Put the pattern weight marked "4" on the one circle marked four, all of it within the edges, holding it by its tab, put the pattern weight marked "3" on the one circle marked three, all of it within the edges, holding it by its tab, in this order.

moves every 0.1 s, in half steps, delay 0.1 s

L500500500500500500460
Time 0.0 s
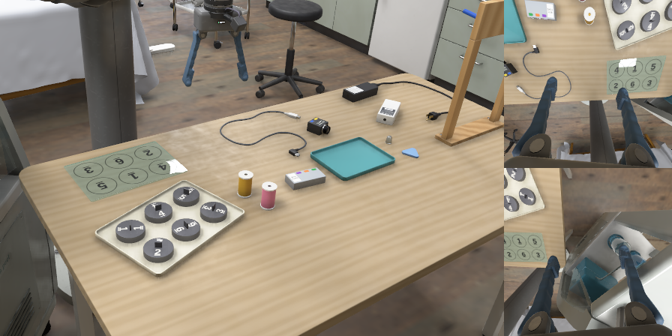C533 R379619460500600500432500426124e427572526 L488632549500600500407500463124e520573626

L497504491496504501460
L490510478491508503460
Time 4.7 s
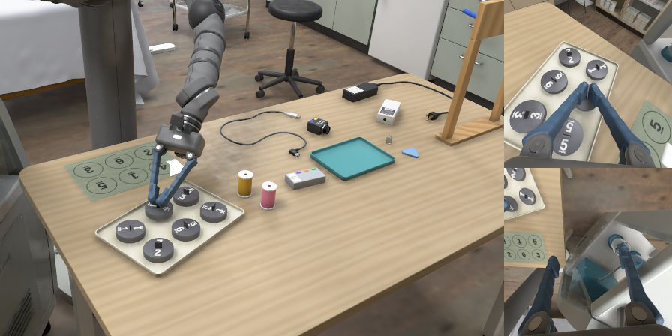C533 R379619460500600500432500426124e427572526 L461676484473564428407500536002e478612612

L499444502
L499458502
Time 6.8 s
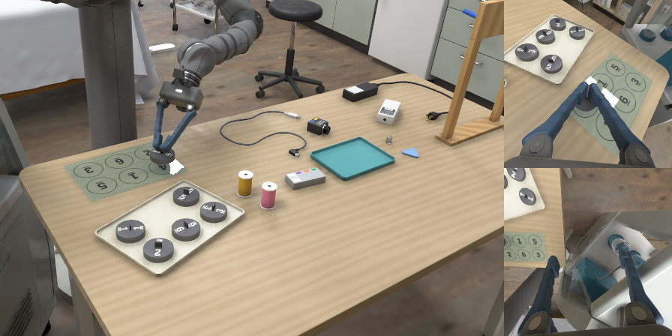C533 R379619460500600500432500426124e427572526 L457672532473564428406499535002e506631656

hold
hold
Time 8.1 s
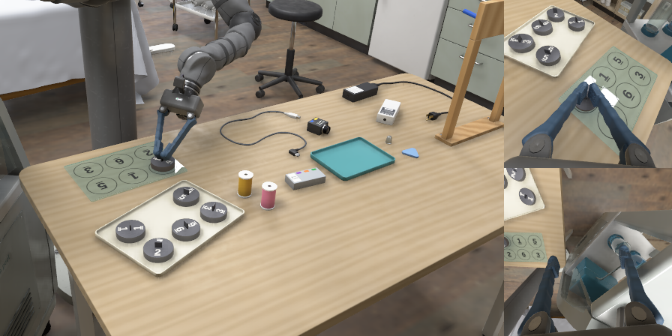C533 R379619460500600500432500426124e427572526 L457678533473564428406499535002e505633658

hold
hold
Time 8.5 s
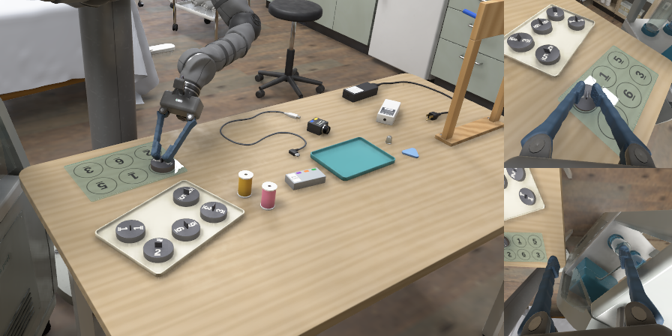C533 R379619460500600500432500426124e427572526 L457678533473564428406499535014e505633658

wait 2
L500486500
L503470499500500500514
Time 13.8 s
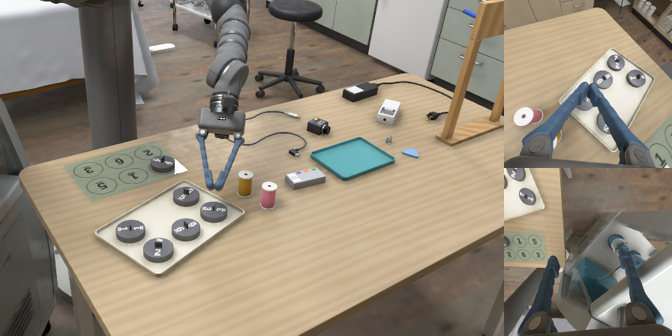C533 R379619460500600500432500426124e427572526 L492666487494569428400500508000e493608616

L500500500500500500528
hold
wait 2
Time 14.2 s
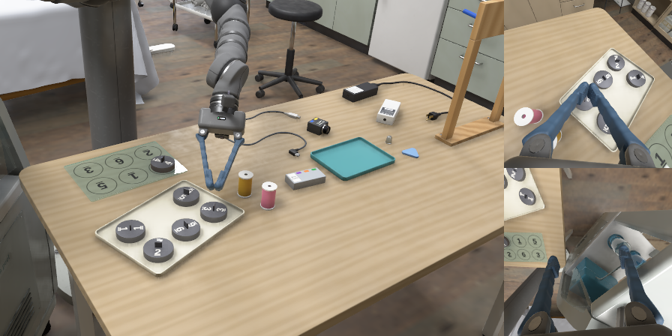C533 R379619460500600500432500426124e427572526 L492666487494569428400500508000e493608616

hold
hold
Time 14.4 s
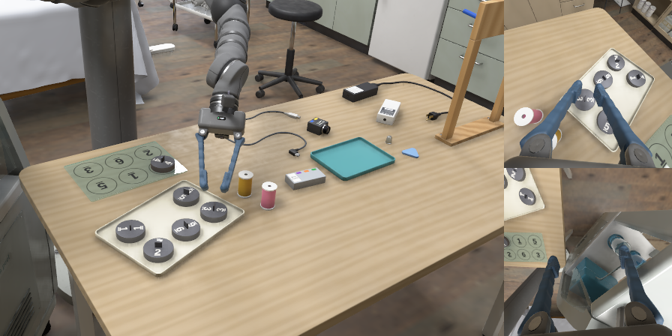C533 R379619460500600500432500426124e427572526 L492666487494569428400500508028e493608616

L500502500
L500508500
L500518500
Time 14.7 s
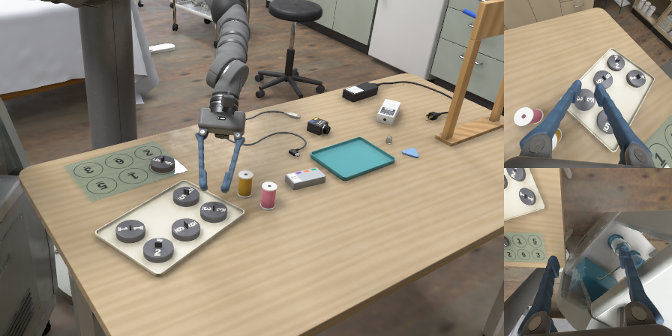C533 R379619460500600500432500426124e427572526 L492666487494569428400500508028e493608616

L500532500
L500542500
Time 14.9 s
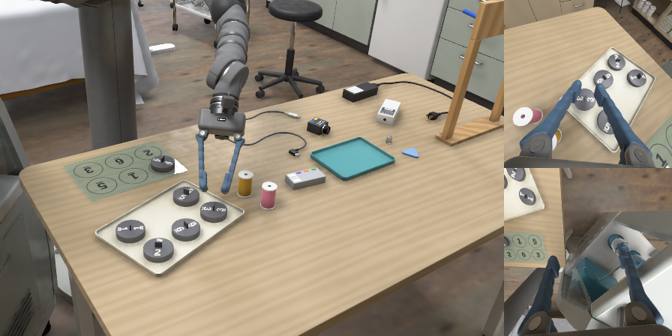C533 R379619460500600500432500426124e427572526 L492667487494569428400500508028e492608616

L500544500
L500538500
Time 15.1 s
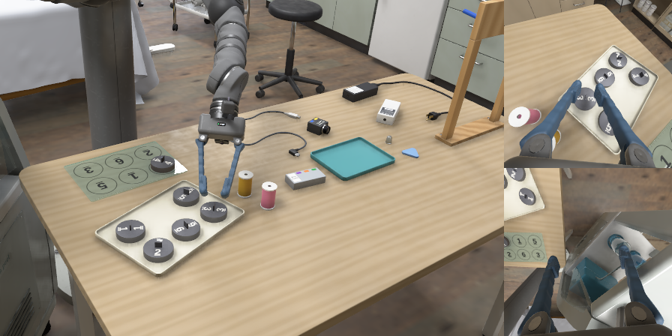C533 R379619460500600500432500426124e427572526 L492671487494569428400500508028e490609616

L500528500
L502522501
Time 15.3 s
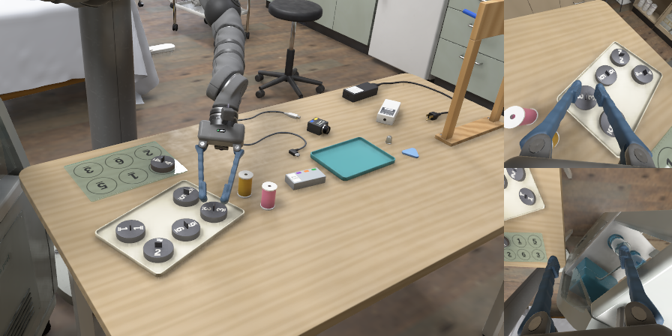C533 R379619460500600500432500426124e427572526 L492674487494569428400500508028e488610615

hold
L500506500
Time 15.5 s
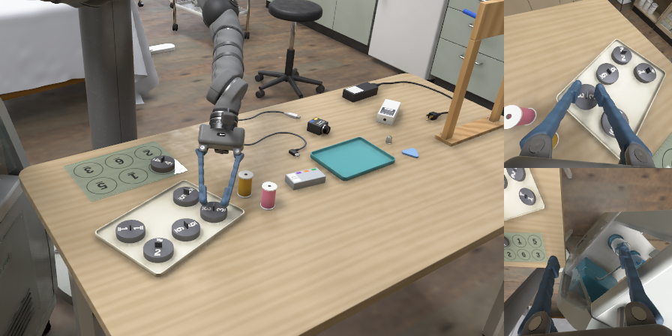C533 R379619460500600500432500426124e427572526 L492676487494569428400500508028e487610614

hold
L500500500500500500472
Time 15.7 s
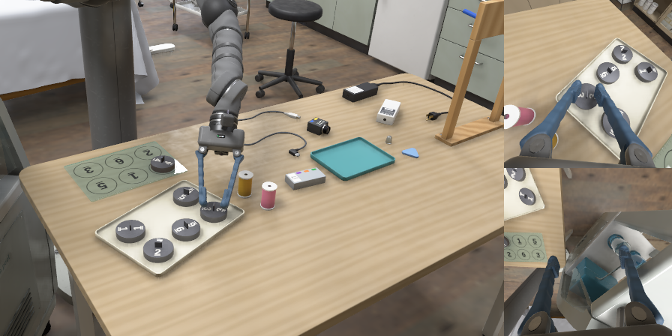C533 R379619460500600500432500426124e427572526 L492677487494569428400500508028e487610614

hold
hold
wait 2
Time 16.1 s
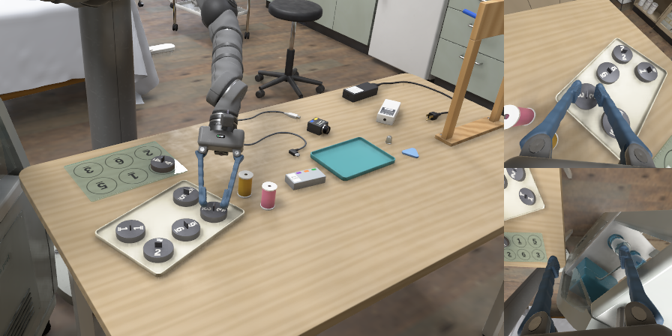C533 R379619460500600500432500426124e427572526 L492677487494569428400500508028e487610614

hold
hold
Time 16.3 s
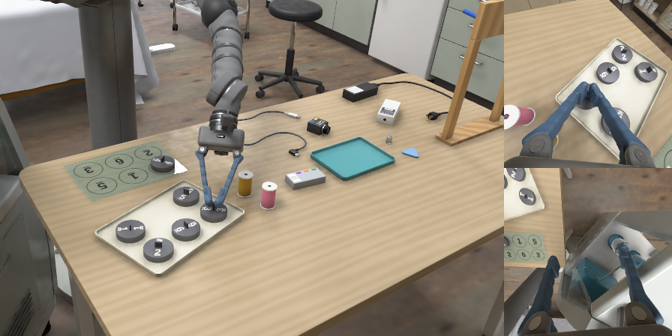C533 R379619460500600500432500426124e427572526 L492677487494569428400500508002e487610614

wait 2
L500488500
L500474500
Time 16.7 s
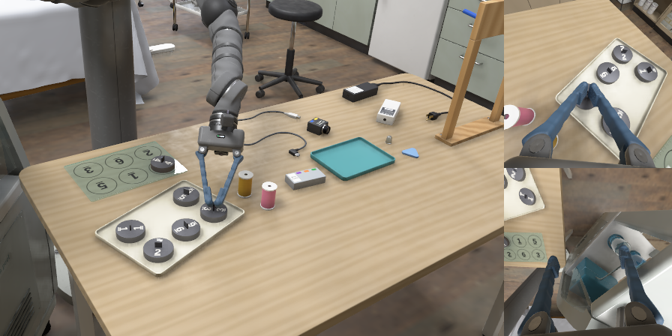C533 R379619460500600500432500426124e427572526 L492677487494569428400500508002e487610614

L500452500
L500440500
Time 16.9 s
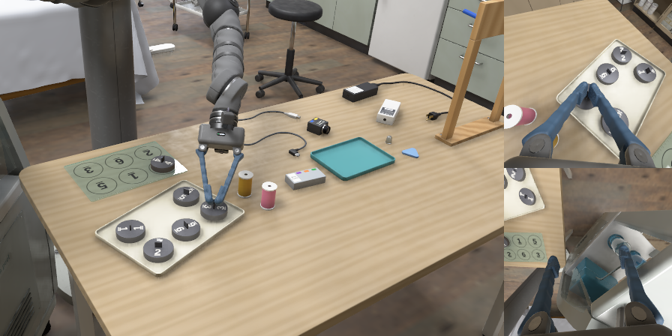C533 R379619460500600500432500426124e427572526 L492675487494570428400500507002e488610615

L500444500
L500458500
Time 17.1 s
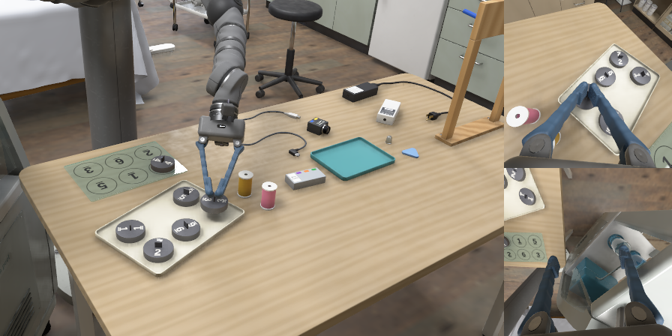C533 R379619460500600500432500426124e427572526 L492670487495570428400500507002e490609616

L500478500
hold
